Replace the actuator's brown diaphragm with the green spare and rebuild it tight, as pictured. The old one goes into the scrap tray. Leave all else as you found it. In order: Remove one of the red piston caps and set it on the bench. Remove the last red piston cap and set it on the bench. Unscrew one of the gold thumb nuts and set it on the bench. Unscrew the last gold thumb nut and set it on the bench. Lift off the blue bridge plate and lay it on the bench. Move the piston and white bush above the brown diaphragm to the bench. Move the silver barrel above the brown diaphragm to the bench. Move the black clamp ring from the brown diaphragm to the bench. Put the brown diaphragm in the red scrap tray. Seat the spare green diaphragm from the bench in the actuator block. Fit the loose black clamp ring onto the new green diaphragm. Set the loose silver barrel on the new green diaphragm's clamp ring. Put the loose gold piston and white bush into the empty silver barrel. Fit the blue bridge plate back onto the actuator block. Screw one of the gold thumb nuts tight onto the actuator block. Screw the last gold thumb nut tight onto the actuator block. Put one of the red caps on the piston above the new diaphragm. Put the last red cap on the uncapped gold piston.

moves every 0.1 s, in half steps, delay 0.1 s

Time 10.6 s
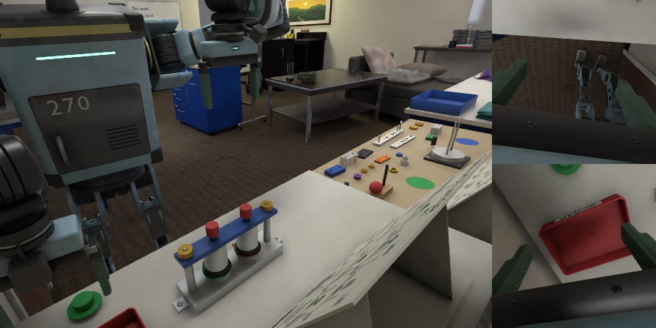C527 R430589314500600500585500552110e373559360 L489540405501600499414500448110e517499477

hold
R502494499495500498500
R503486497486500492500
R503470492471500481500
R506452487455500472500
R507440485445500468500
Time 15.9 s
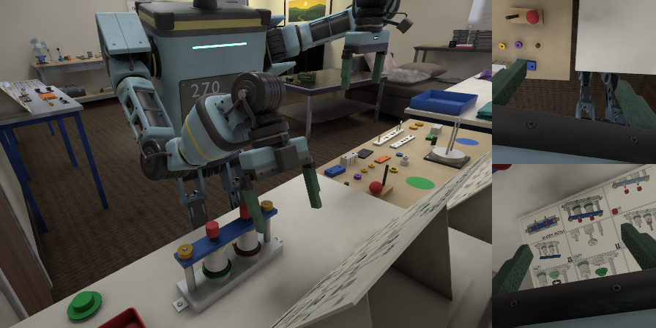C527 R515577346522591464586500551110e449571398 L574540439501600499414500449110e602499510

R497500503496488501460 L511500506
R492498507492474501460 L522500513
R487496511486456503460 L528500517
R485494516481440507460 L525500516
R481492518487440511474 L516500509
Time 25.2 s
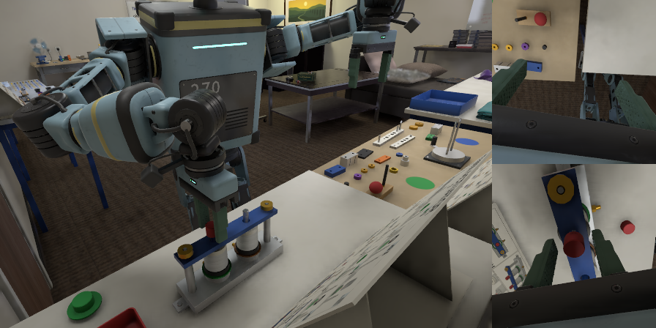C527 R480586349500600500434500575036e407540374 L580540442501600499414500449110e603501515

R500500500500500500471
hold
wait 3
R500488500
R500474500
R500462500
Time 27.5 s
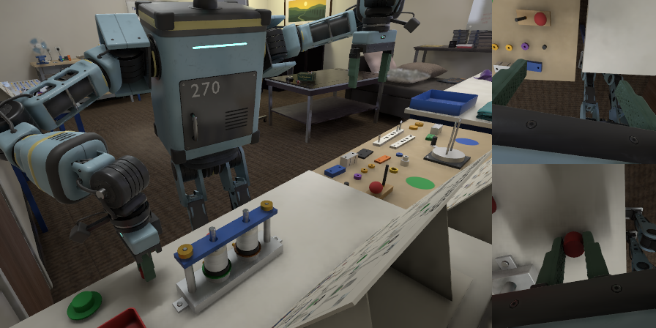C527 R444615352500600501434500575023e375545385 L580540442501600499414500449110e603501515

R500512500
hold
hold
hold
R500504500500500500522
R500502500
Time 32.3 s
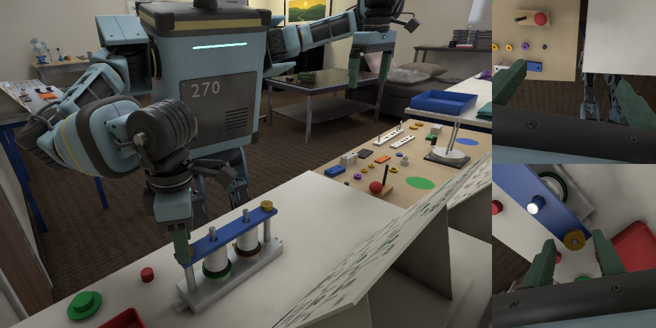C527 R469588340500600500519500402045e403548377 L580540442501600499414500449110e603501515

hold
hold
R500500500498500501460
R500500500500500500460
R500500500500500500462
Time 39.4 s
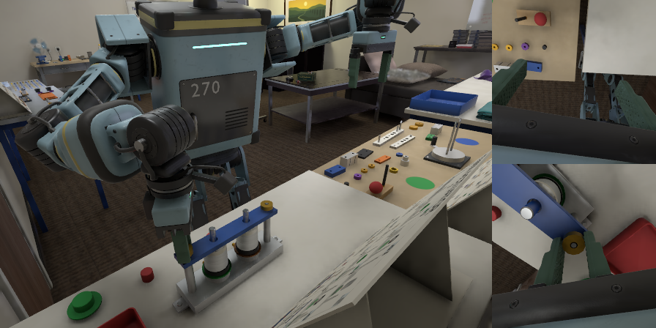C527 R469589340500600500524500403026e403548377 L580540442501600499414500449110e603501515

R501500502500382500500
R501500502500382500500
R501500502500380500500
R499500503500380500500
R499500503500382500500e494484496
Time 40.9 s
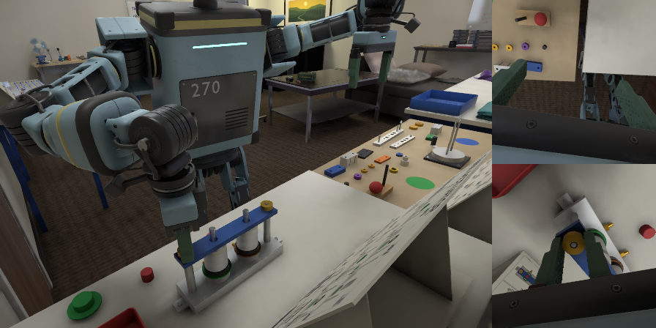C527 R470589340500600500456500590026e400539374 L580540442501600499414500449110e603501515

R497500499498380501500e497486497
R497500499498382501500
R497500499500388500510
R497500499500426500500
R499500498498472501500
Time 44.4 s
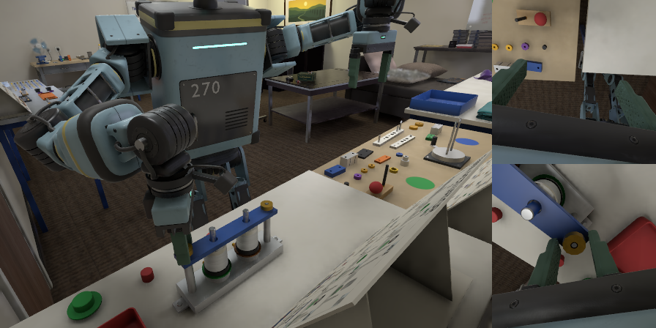C527 R469589340500600500511500401036e403548377 L580540442501600499414500449110e603501515

hold
hold
R500500500500476500500
R500500500500430500500
R500500500500396500500
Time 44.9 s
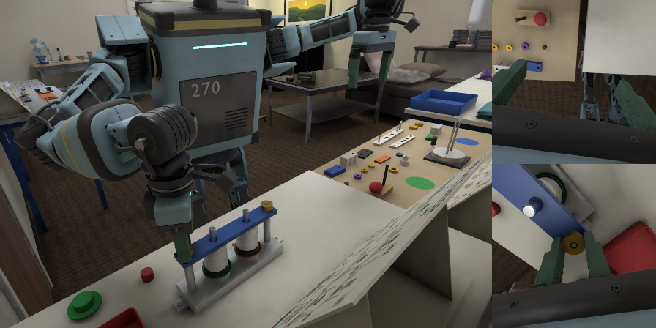C527 R469589340500600500525500403025e402548377 L580540442501600499414500449110e603501515

R500500500500382500500e493482494
R501500502500380500500
R499500503500382500500
R499500503500382500500
R499500503500382500500
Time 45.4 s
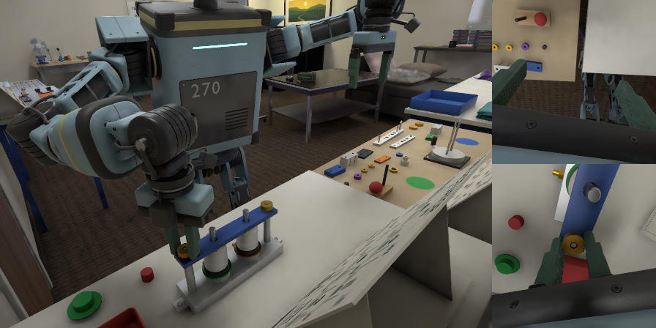C527 R469589339500600500595500468025e401544375 L580540442501600499414500449110e603501515

R499500503500380500500e497484497
R499500503500380500500
R499500503500382500500
R499500503500382500500
R498500501500380500500
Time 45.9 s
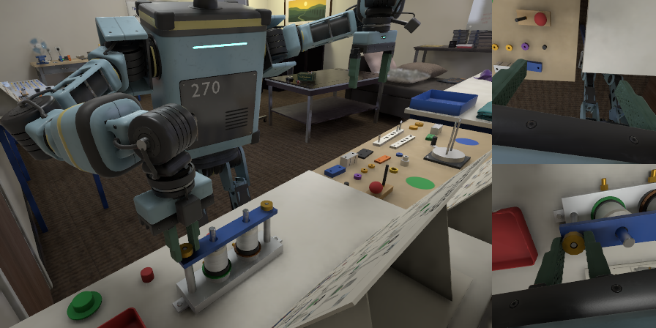C527 R470589339500600500562500578025e401541375 L580540442501600499414500449110e603501515

R498500501501380502500e499484496
R498500501501382502500
R498500501500382500500
R498500501500380500500
R498500501500380500500
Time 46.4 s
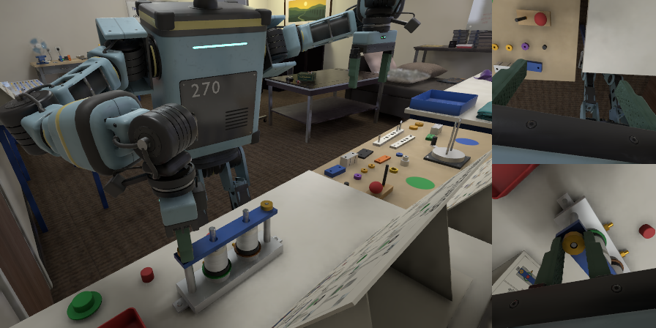C527 R470589340500600500456500590025e400538374 L580540442501600499414500449110e603501515

R498500501500382500500
R497500499500382500500e497486497
R497500499500382500500
R497500499500384500500
R497500499500404500511
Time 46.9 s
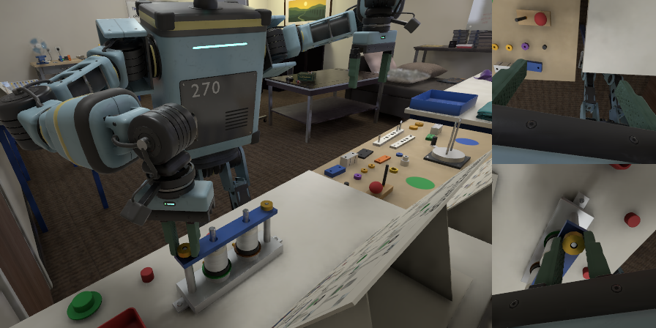C527 R469589340500600500400500500025e400536374 L580540443501600499414500449110e603501515

R500500500498448501500
hold
hold
R500498500500518500500
R500500500500562500500
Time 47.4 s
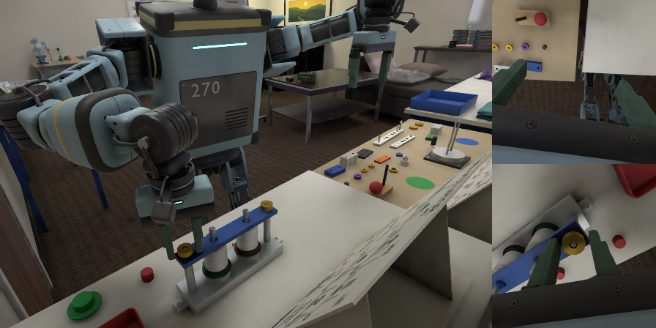C527 R469589340500600499405499469036e400536374 L580540442501600499414500449110e603501515

R500500500500598500500e500502500
R500500500500612500500
R500500500500614500500
R500502500500614500500
R500500500500614500500
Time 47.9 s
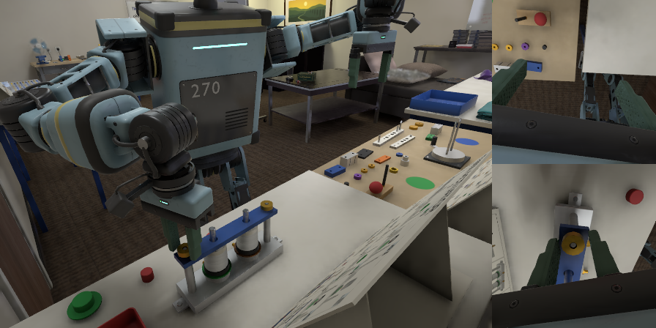C527 R469589340499600500418500558036e400537374 L580540442501600499414500449110e603501515

R500500500500614500500e501502502
R500500500500612500500
R500500500500612500500
R500502500500614500500
R500500500500614500500
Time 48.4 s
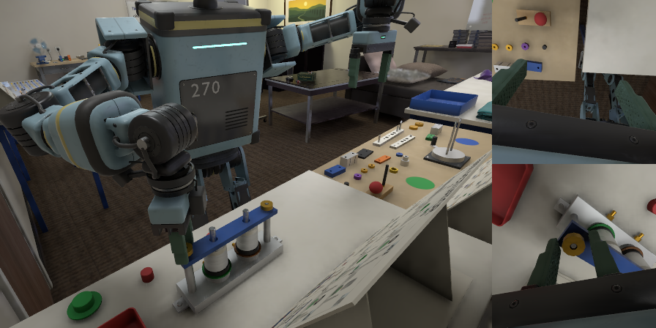C527 R469589340499600500511500599036e400539374 L580540443501600499414500449110e603501515

R500500500500614500500
R500500500500614500500e501504502
R500500500500612500500
R500500500500612500500
R500502500500614500500
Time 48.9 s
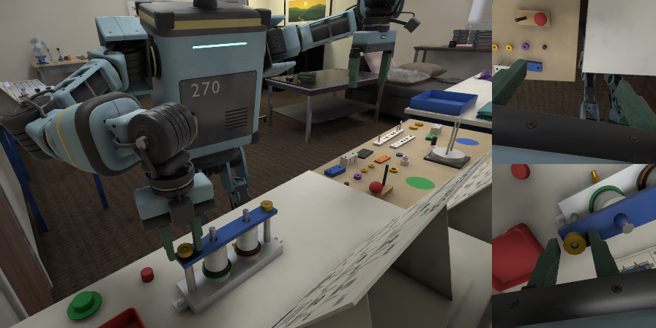C527 R469588340500600500593500538036e401541375 L580540443501600499414500449110e603500515

R500500500500614500500
R500500500500614500500e501508502
R500500500500614500500
R500500500500612500500
R500500500500612500500
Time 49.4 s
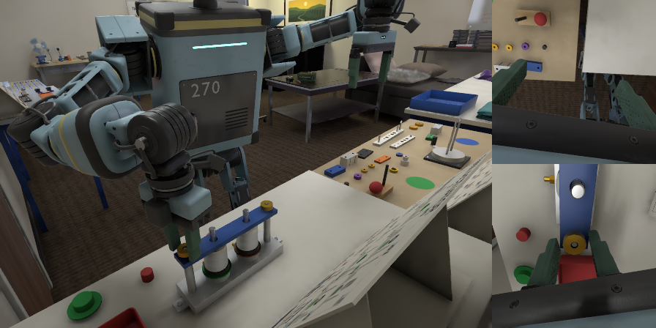C527 R469589340500600500577500436036e402545376 L580540442501600499414500449110e603501515

R500500500500596500500
R500500500500552500500
R500500500
hold
R500500500500500500500
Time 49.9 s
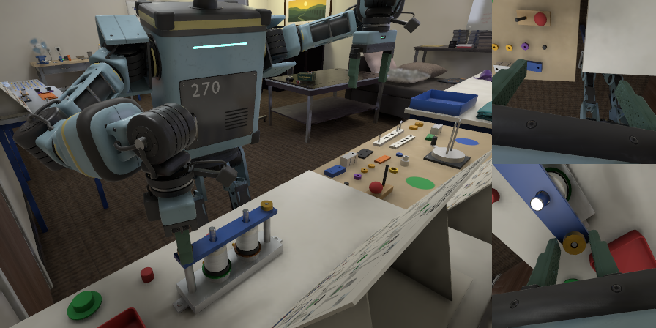C527 R469589340500600500533500405036e402548377 L580540442501600499414500449110e603501515

hold
hold
R500500500500500500464
hold
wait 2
R500500500500482500500
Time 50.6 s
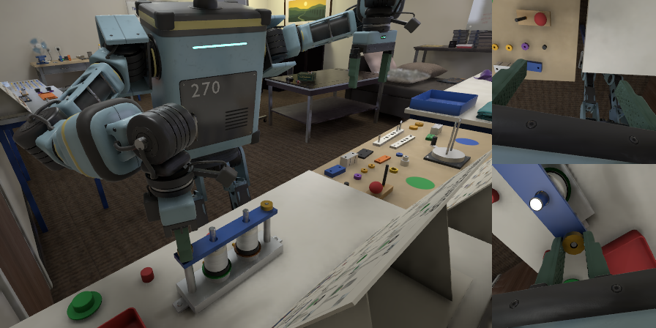C527 R469589339500600500533500405024e402548377 L580540442501600499414500449110e603501515

R500500500500436500500e494486496
R501500502500398500500
R501500502500384500500
R501500502500382500500
R499500503500382500500
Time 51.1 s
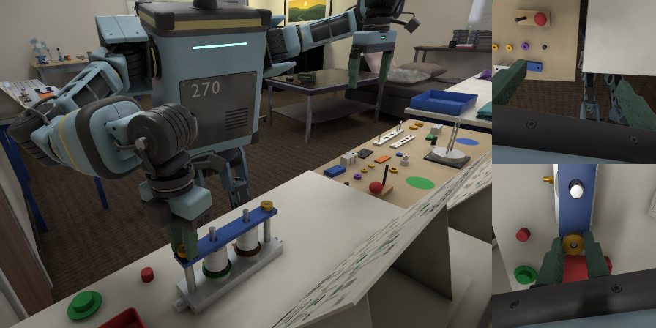C527 R469589339500600500589500454024e402545376 L580540442501600499414500449110e603501515

R499500503500382500500e494484496
R499500503500384500500
R499500503500382500500
R499500503500382500500
R499500503500382500500
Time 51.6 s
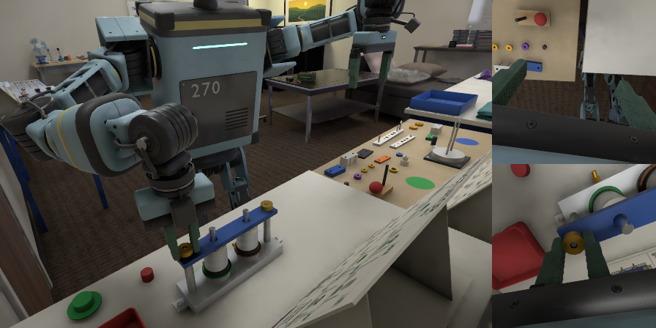C527 R470589339500600500580500559024e401542375 L580540442501600499414500449110e603501515

R498500501500384500500e495484498
R498500501500382500500
R496500501500382500500
R498500501500384500500
R498500501500382500500
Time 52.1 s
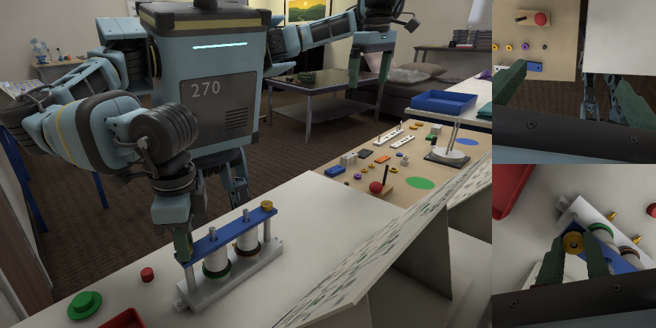C527 R470588340500600500494500600024e400539374 L580540443501600499414500449110e603501515

R498500501500382500500
R497500499500384500500e497486497
R497500499500382500500
R497500499500382500500
R497500499500384500500
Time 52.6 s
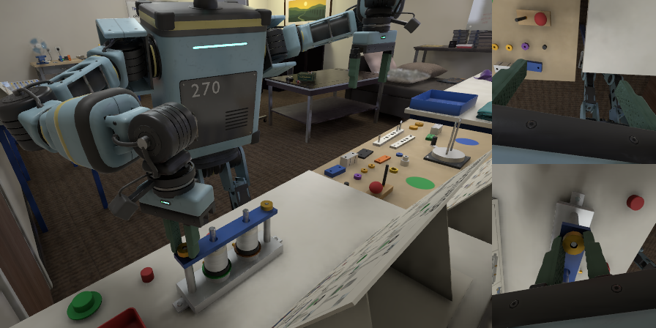C527 R469588340500600500404500528024e400536374 L580540443501600499414500449110e603501515

R497500499500384500500
R499498498500382500500e497488499
R500496500500382500500
R500494500500402500500
R500498500500446500500
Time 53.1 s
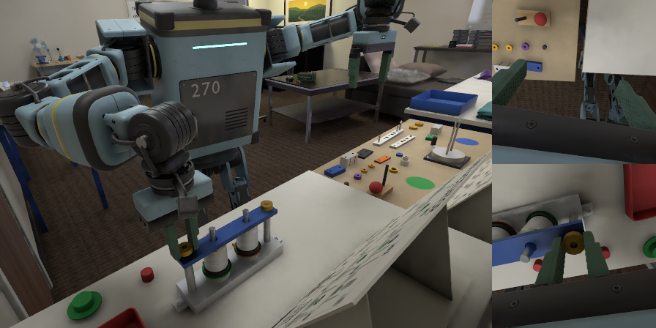C527 R469588340500600500430500428024e399534373 L580540442501600499414500449110e603501515

hold
hold
hold
R500488500
R501478502500504500500
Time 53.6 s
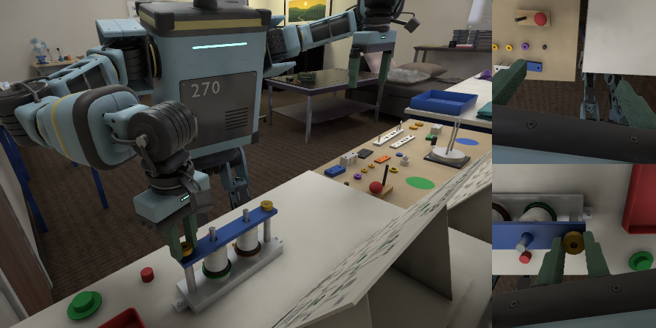C527 R469588340500600500441500419024e399534373 L580540442501600499414500449110e603501515

R499472503500518500500
R494476507500534500500
R483486522500550500500
R470500535500560500500
R466512539500564500500e455502511
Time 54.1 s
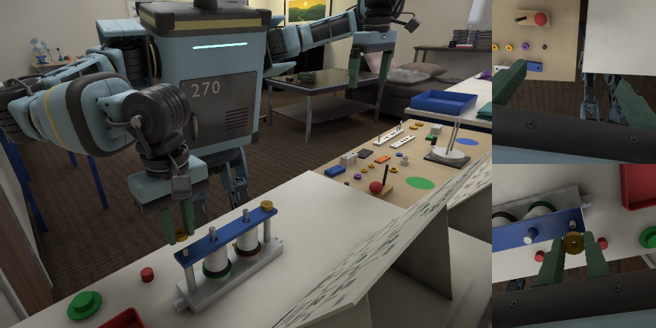C527 R467582343500600499420500440024e397532374 L580540442500600499414500449110e603501515

R467526538502566499500
R472542534502572499500
R475558529501580502500
R477564528501584502500
R477564528500584500500
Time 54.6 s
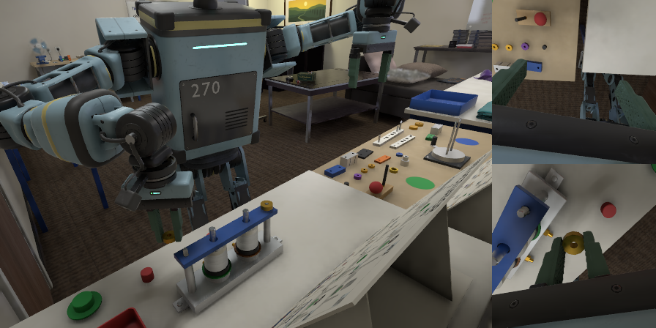C527 R459593352500600500400500505024e386536377 L580540442500600499414500449110e603501515

R478564526500584500500
R478562526500580500500
R483552522500564500500e483514513
R489540515500546500500
R494534507500530500500
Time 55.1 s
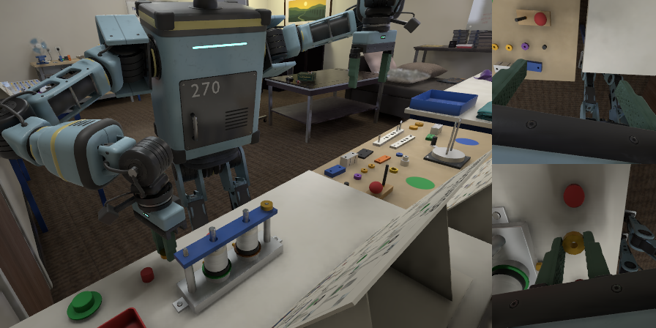C527 R453609359500600500426500568024e380543381 L580540442501600499414500449110e603501515

R497536503500516500500
R500528500500506500500
R500520500
R500512500
hold
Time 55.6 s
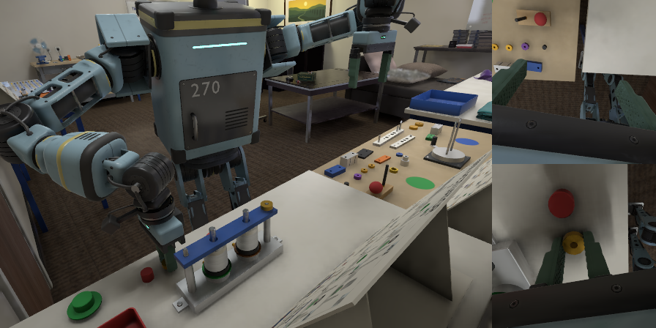C527 R453616360500600500434500575024e380546383 L580540442501600499414500449110e603501515

hold
R500504500500500500500
R500504500500500500521
R500502500
R500498500
hold
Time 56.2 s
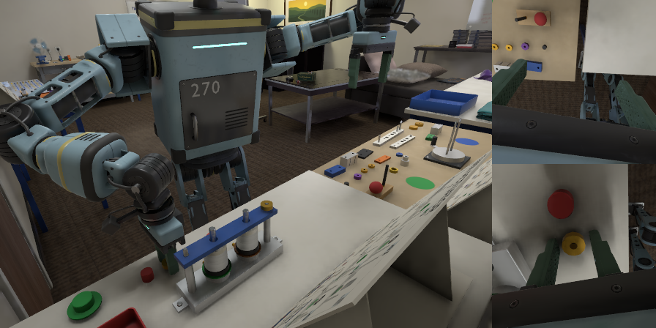C527 R453617360500600500434500575045e380546383 L580541442501600499414500449110e603501515

hold
hold
R500482500
R502466499
R506462500500504500500
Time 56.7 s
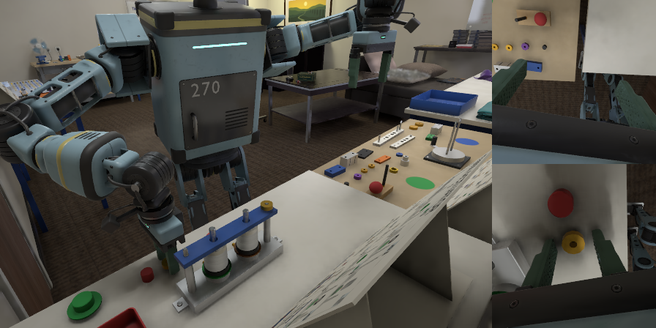C527 R453615360500600500434500575045e380546383 L580540442501600499414500449110e603501515

R510464503500512500500
R519462504500536500500
R526460507500560500500
R536456510500576500500
R542452510500586500500e535496485
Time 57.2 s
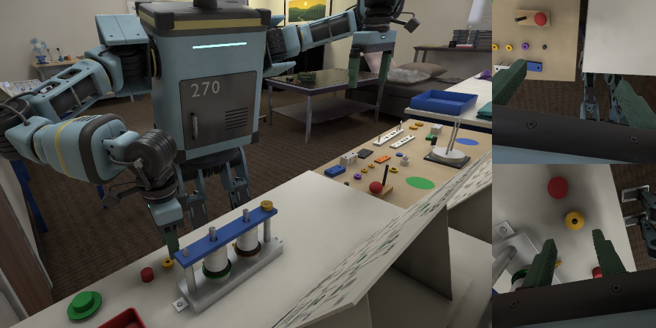C527 R456604360500600500456500590045e382543381 L580540442501600499414500449110e603501515

R544452509500590500500e540494482
R547452510500590500500e543496484
R547454512502590499500
R549456511502590499500
R549460511500590500500
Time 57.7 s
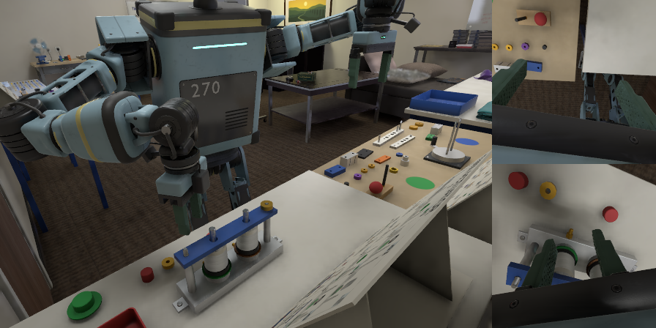C527 R469591363500600500537500593045e393543377 L580540442501600499414500449110e603501515

R554462512500590500500
R556468513500590500500e558490489
R559476514500590500500e556478489
R561484513500590500500e559484492
R563490514500590500500e557482493
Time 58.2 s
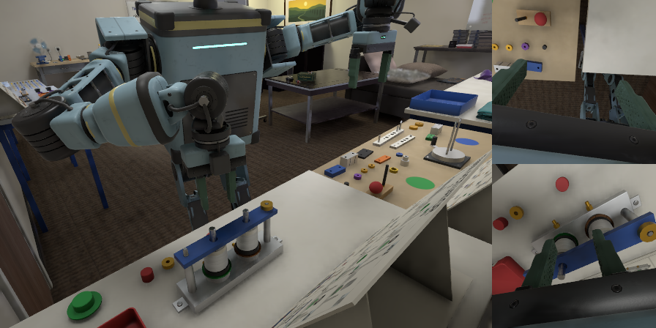C527 R483582367500600500594500534045e408541374 L580540442501600499414500449110e603501515

R563498514500590500500e559488497
R563498514500590500500e561498502
R561504515500588500500e559508509
R556508513499584498500e554512512
R539512507499564498500
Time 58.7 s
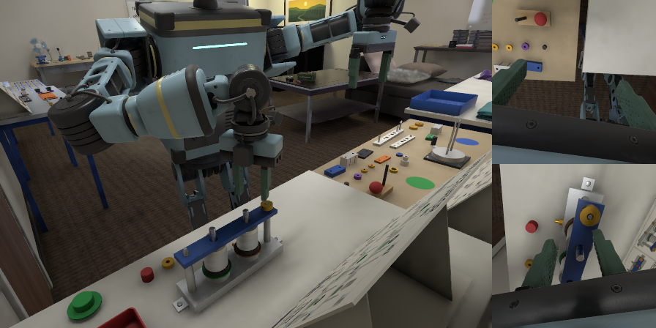C527 R501581371499600500588501452045e425539374 L580540443501600499414500449110e603501515

R519518504500542500500
R507512502500520500500
hold
hold
hold
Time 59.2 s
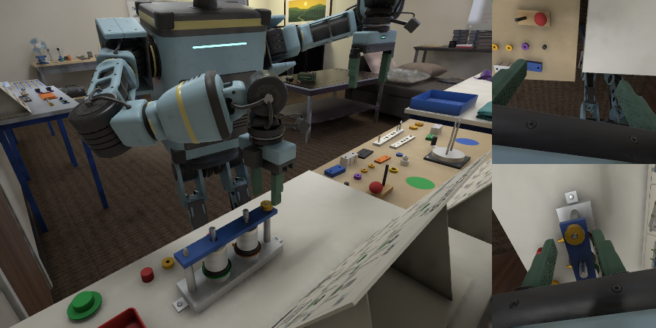C527 R506583372500600500566500425045e430542376 L580540442501600499414500449110e603501515

R500512500500502500500
R499526498
R499528498
R500522500
R500514500
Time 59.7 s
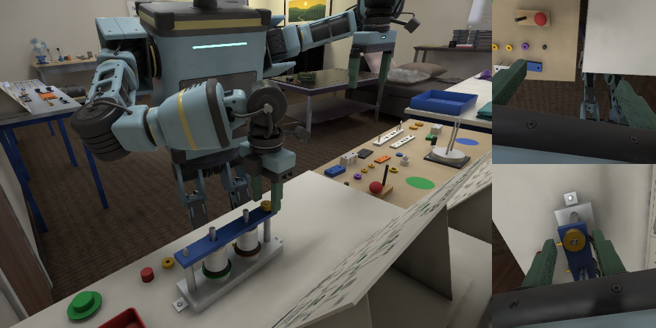C527 R506588372500600500565500424045e430544376 L580540442501600499414500449110e603501515

hold
hold
R500500500499500498460
R500500500499500498460
R500500500500500500462
hold
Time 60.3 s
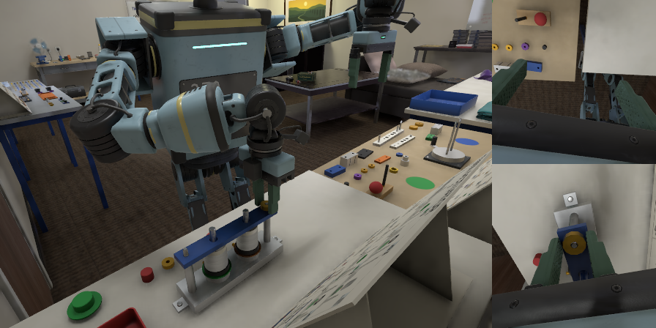C527 R506589371501600500565499424027e429545376 L580540442501600499414500449110e603501515

hold
hold
R501498502500450500500
R501498502500400500500
R501498502500382500500e499478492
R501498502500382500500
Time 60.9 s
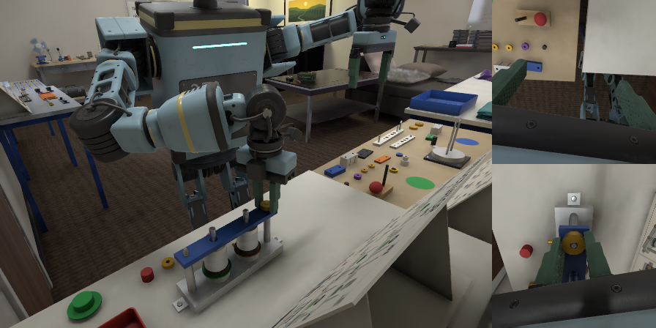C527 R506589371501600500588499452026e429544376 L580540442501600499414500449110e603501515

R501498502500382500500
R499498503500382500500
R499498503498380501500e499482496
R498498501500380500500
R498498501500380500500
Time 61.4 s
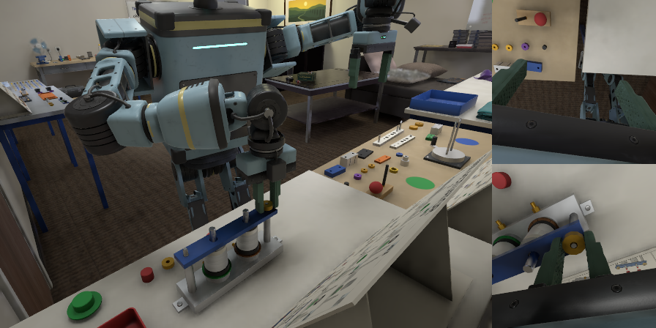C527 R507589371500600500581500558026e429539375 L580540442501600499414500449110e603501515

R498498501500382500500
R498498501500382500500e499482496
R498498501500382500500
R498498501500382500500
R497498499500382500500
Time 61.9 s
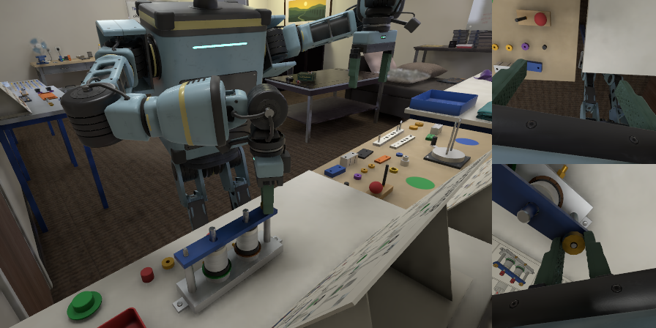C527 R507589372500600500483500599026e429535374 L580540442501600499414500449110e603501515

R497498499500384500500
R497498499500384500500e499484496
R497498499499386498500
R499498498499388498500
R499498498499388498500
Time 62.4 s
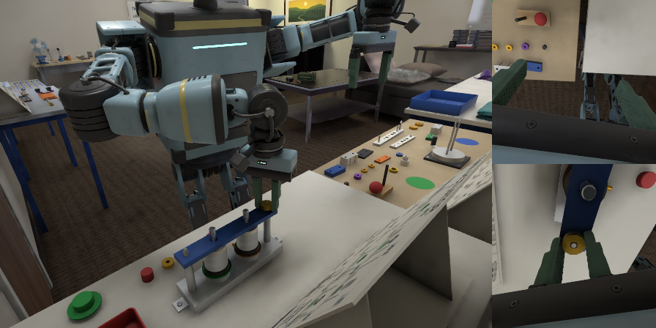C527 R506589372500600500404500530026e429533373 L580540443501600499414500449110e603501515

R499498498499386498500
R499498498499386498500e499486498
R499498498499388498510
R501498497499418498500
R500498500499462498500
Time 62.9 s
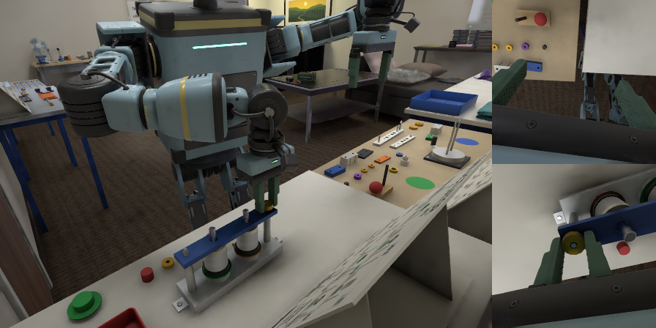C527 R506589372500600500428500431033e429531373 L580540443501600499414500449110e603501515

R501500502500520500500
R500500500500576500500
R500502500500608500500e500504500
R500500500500616500500
R500500500500616500500
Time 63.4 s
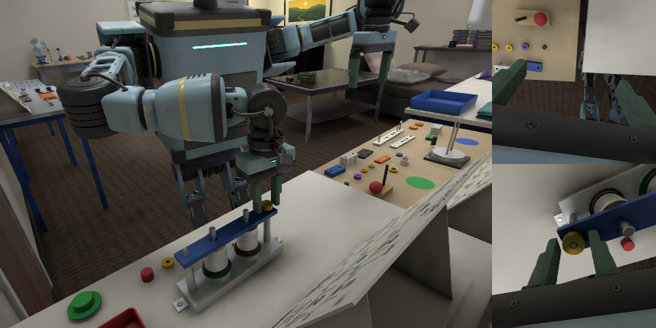C527 R506589371500600500410500457036e429531373 L580540442501600499414500449110e603501515

R500500500500616500500
R500500500500614500500e501506502
R501500502500616500500
R501500502500616500500
R500502500502616499500e500508500
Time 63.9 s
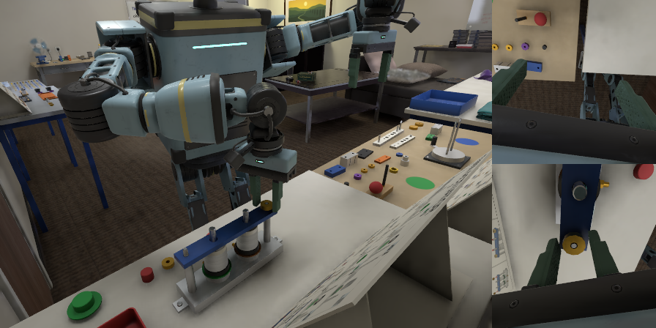C527 R506589372500600499420501560036e429534374 L580540442501600499414500449110e603500515

R499500498500614500500
R499500498501614502500
R501500502500616500500
R500500500500616500500e499508503
R500500500500616500500
